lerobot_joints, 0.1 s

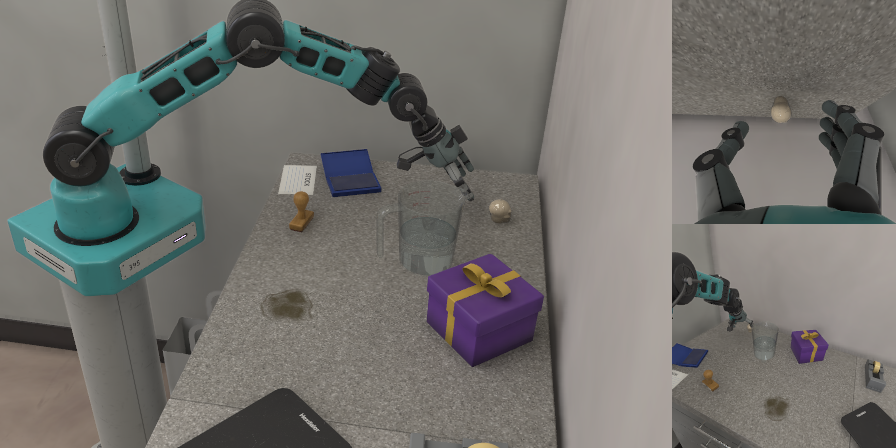R joints -45 53 70 3 23 -87, 549 509 89, 43 37 -82, -65 76 0, 75, tips 0 -46 122, 19 45 123, 0 45 124, -19 45 123. Camera 1168 -678 869, -52 65 -56, 78 63 0
{"j1.pos": -45.0, "j2.pos": 52.9, "j3.pos": 70.1, "j4.pos": 2.9, "j5.pos": 22.5, "j6.pos": -87.2, "grip.pos": 71, "thumb_x.pos": 0.0, "thumb_y.pos": -45.6, "thumb_z.pos": 122.2, "index_x.pos": 19.3, "index_y.pos": 44.8, "index_z.pos": 122.9, "middle_x.pos": 0.0, "middle_y.pos": 44.6, "middle_z.pos": 123.6, "ring_x.pos": -19.3, "ring_y.pos": 44.9, "ring_z.pos": 122.9}

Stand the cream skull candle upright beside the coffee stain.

{"j1.pos": -42.8, "j2.pos": 57.5, "j3.pos": 62.9, "j4.pos": 0.1, "j5.pos": 22.6, "j6.pos": -91.9, "grip.pos": 72, "thumb_x.pos": 0.0, "thumb_y.pos": -46.0, "thumb_z.pos": 122.2, "index_x.pos": 19.3, "index_y.pos": 44.5, "index_z.pos": 122.7, "middle_x.pos": 0.0, "middle_y.pos": 44.9, "middle_z.pos": 123.5, "ring_x.pos": -19.3, "ring_y.pos": 45.0, "ring_z.pos": 122.9}
